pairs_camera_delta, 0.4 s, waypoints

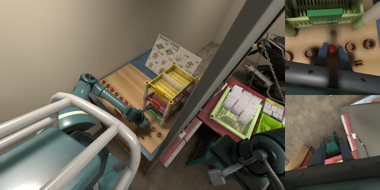R 210 208 388, -6 58 81, -59 -68 44, 32. L 34 180 920, 43 35 83, 42 74 -53, 24. Base. Camera 897, 5 -58 -82

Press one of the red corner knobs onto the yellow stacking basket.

R: position x=+0 y=+0 z=+0 | L: position x=-18 y=-36 z=-67 rotation rx=+0.0 ry=+0.0 rz=-0.1 grip=-24 | base forward=+0 left=+0 turn_left=+0.0
